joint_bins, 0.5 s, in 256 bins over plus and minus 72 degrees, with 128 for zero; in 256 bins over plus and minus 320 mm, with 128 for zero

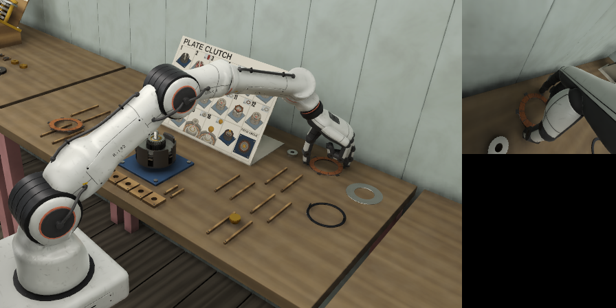R joints 7 51 55 -41 52 44, 889 -145 20, 8 8 -99, 67 -74 0, 69, tips 21 5 177, 22 129 178, 9 61 105, -14 57 94, -30 56 84. Torso joints 391. Base. Camera -298 -812 802, 64 57 -51, 70 -71 7

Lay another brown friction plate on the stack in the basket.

128 128 128 128 128 128 84 128 134 128 128 122 128 128 128 126 128 128 126 129 128 126 128 128 128 128
